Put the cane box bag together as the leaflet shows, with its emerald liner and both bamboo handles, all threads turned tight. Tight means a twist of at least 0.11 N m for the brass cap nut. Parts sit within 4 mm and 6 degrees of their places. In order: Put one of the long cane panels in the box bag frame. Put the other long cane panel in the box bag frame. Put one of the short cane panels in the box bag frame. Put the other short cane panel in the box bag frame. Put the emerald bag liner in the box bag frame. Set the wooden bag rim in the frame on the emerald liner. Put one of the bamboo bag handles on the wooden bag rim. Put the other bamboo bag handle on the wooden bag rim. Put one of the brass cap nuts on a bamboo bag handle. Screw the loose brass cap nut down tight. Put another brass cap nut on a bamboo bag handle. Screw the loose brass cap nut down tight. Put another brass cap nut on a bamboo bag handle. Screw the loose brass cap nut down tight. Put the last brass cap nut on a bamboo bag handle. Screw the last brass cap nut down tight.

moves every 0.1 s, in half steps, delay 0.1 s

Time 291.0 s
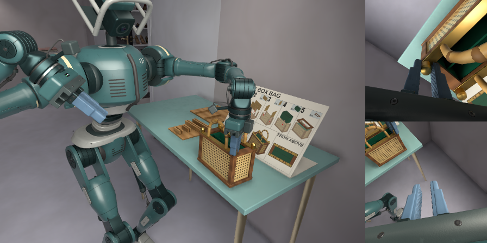C524 R457555371570571508512500401017e360563365 L546602416500600499557500582019e546550492

L500500500
L500502500500472500500
L500502500500426500500e499494497
L500500500500392500500
L500498500500382500500
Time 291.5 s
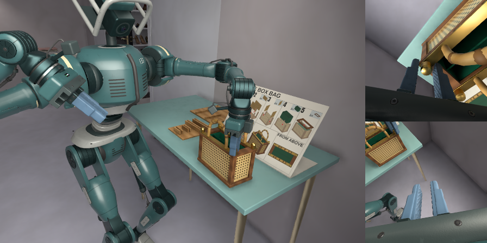C524 R457555371570571508512500401017e360563365 L546602416500600499540501592025e546549492

L500500500500380500500
L500500500500380500500
L500500500500380500500
L500500500500380500500
L500500500501382498500
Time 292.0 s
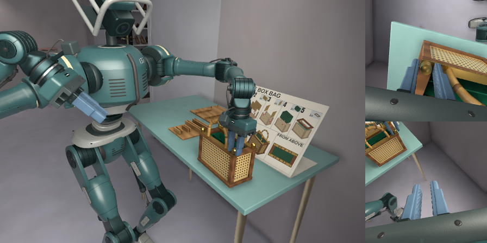C524 R457555371570571508512500401017e360563365 L546601416500600500435500576025e546549492

L500500500501380498500
L500500500500380500500
L500500500498382499500e501496503
L500500500500380500500
L500500500500380500500
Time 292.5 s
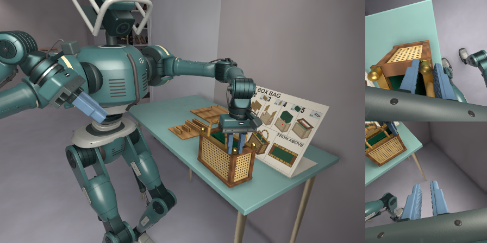C524 R457555371570571508512500401017e360563365 L546602416500600500403500475025e546549491

L500500500500380500500
L500500500501380498500
L500500500501382498500
L500500500500380500500
L500500500500380500500
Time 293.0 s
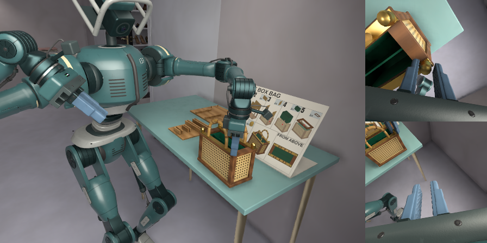C524 R457555371570571508512500401017e360563365 L546602416500600500480500402025e546549491

L500500500500380500500e500492500
L500500500501380498500
L500500500501382498500
L500500500500408500500
L500500500500454500500
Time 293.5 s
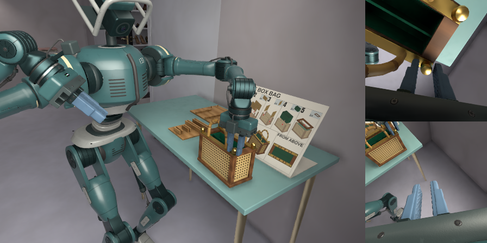C524 R457555371570571508512500401017e360563365 L546602416500600500579500439025e546548491

hold
hold
hold
L500500500500500500489
hold
hold
